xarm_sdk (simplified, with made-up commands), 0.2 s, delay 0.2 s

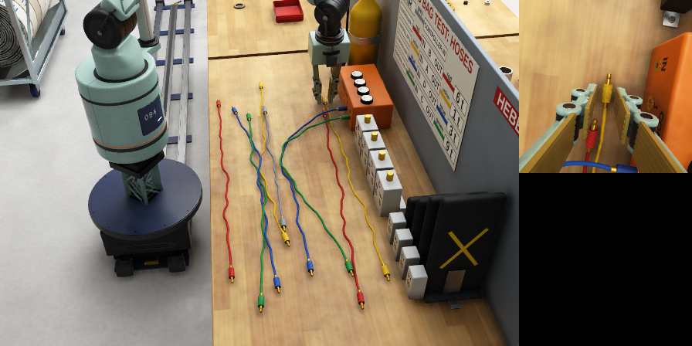R 729 236 836, -9 11 -99, 80 60 0, 27. Base. Camera 1419 -1261 1895, -41 64 -65, 86 51 -4
arm.set_servo_cartesian([729.4, 236.4, 835.5, -179.8, -8.3, 126.9])
arm.set_gripper_position(133)
base.move(0.0, 0.0, 0.0)

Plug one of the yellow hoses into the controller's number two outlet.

arm.set_servo_cartesian([729.4, 236.5, 826.8, -180.1, -8.0, 126.8])
base.move(0.1, 0.0, 0.0)
